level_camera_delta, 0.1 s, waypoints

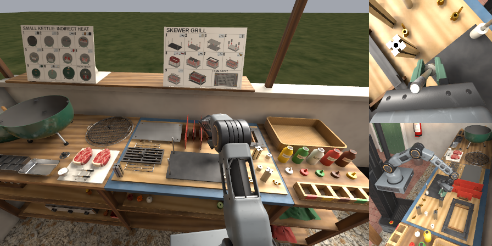R 216 641 534, 51 78 -36, -58 0 -82, 22. Base. Camera 718, 0 63 77, 100 0 0

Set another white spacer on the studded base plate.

R500522500500499501478 B500500500
